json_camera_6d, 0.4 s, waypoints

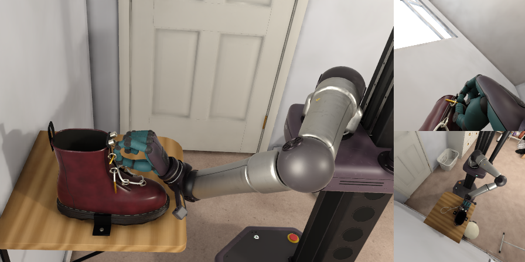R -186 42 846, -98 -14 -16, 21 -69 -69, 0, tips 17 37 106, 19 52 108, 6 44 67, -10 42 60, -22 40 54. Base. Camera 748, 11 -80 -59
{"arm": {"position": [-0.186, 0.042, 0.846], "rotation": [0.017, 0.711, -0.703, 0.210, -0.690, -0.693], "gripper": 0.000, "thumb": [0.017, 0.037, 0.106], "index": [0.019, 0.052, 0.108], "middle": [0.006, 0.044, 0.067], "ring": [-0.010, 0.042, 0.060], "little": [-0.022, 0.040, 0.054]}, "base": [0.000, 0.000, 0.000]}

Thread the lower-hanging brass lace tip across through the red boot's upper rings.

{"arm": {"position": [-0.187, 0.043, 0.845], "rotation": [0.024, 0.711, -0.703, 0.208, -0.691, -0.692], "gripper": 0.000, "thumb": [0.018, 0.040, 0.105], "index": [0.020, 0.049, 0.106], "middle": [0.006, 0.044, 0.067], "ring": [-0.010, 0.042, 0.059], "little": [-0.022, 0.040, 0.054]}, "base": [0.000, 0.000, 0.000]}
